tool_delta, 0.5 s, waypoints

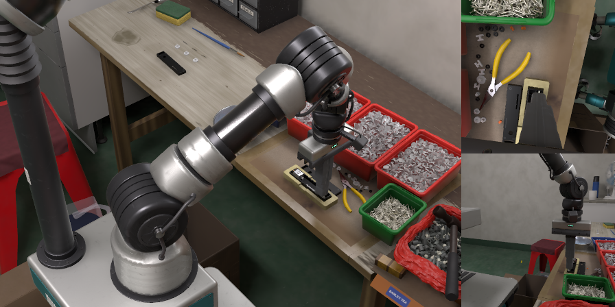R 196 1265 1258, 0 100 0, -78 0 -63, 0. Camera 1304, -1 67 74, 100 1 0

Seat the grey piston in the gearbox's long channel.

R500500512500500499501
